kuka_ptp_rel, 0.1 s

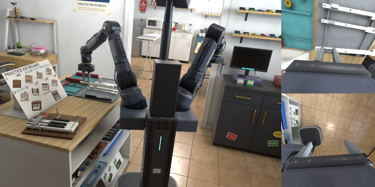R joints 32 -9 2 104 -18 75 -27, 287 -426 1108, 0 0 -100, 0 -100 0, 110. L joints 2 24 -47 95 4 54 -62, 372 496 971, 0 0 -100, -26 -96 0, 27. Torso joints 537. Base. Camera -1364 230 1544, 93 -8 -35, -6 -100 8

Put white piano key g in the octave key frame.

R: PTP_REL {A1 0.00, A2 0.08, A3 0.00, A4 0.01, A5 -0.02, A6 -0.07, A7 0.03}
L: PTP_REL {A1 1.19, A2 -2.23, A3 -1.76, A4 2.20, A5 -0.30, A6 -1.06, A7 -2.86}
L: GRIP(0.3)
